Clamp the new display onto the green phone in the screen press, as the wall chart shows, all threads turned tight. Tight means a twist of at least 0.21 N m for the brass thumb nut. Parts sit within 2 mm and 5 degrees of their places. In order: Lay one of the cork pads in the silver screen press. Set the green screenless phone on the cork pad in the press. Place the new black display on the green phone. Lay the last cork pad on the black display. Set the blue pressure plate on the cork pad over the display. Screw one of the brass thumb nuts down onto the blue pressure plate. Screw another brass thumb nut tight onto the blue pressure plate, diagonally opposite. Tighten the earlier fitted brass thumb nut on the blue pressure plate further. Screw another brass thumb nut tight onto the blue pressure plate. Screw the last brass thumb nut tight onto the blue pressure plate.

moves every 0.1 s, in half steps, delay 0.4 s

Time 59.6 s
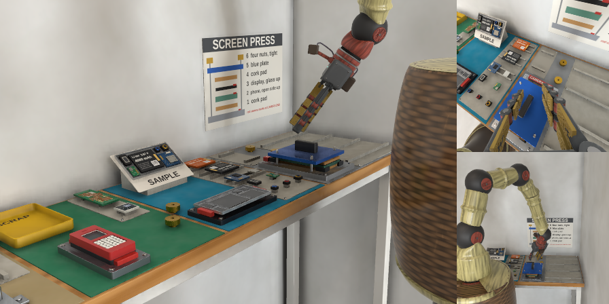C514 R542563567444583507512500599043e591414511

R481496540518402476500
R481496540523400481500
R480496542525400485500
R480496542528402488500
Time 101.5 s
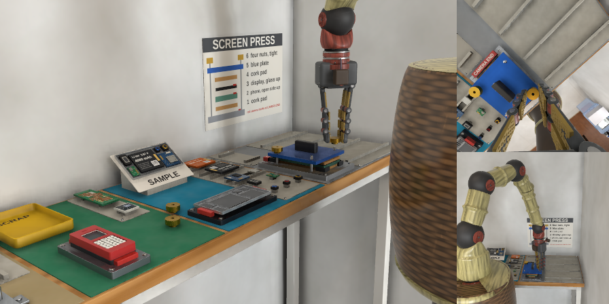C514 R563570562501600500599499511026e579409513

R502506497
R502510497501518503500
R502508497501552503500
R501504498500578500500
R501502498500588500500
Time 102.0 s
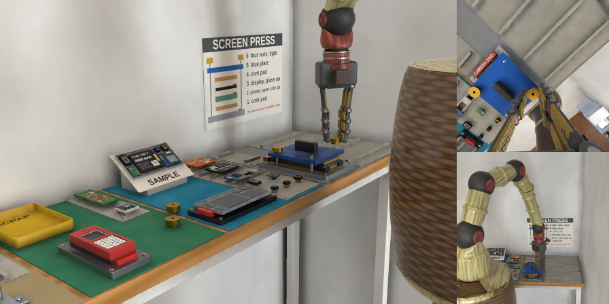C514 R563570562501600500599499511026e579409513

R500504496500588500500
R500502496500588500500
R502502497501588498500
R503502495501590498500
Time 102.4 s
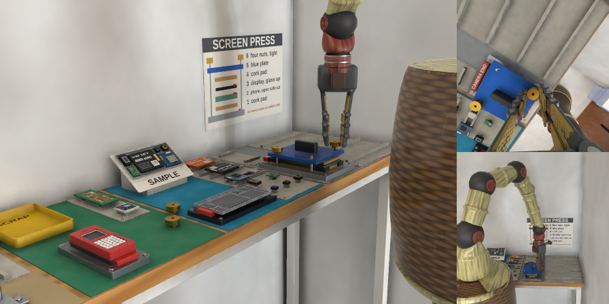C514 R563572562500600500598500480026e579411514

R503504495500590500500
R503502495500588500500
R503502495500588500500
R503502495498588499500
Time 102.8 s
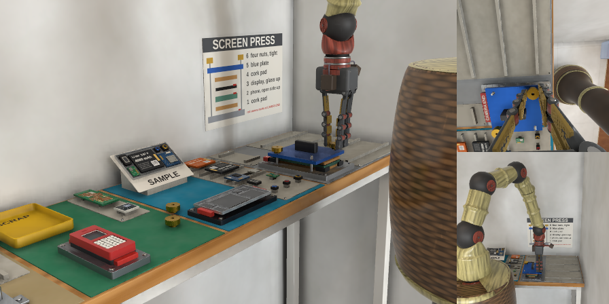C514 R563573562500600500568500427026e579412514

R503502495500590500500
R503502495500590500500
R503502495500588500500
R503502495498588499500
